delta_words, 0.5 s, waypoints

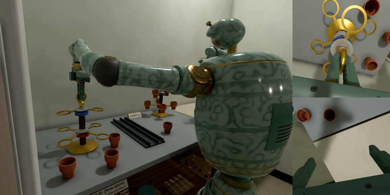R 466 91 1202, 0 100 1, -50 -1 87, 110. L -295 155 728, -2 100 -1, 63 0 -77, 9. Base. Camera 408, 1 20 98, 100 -4 0

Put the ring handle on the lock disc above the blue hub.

R right 0 tipaway 0 L down 4 cw 1 close 9 B500500500
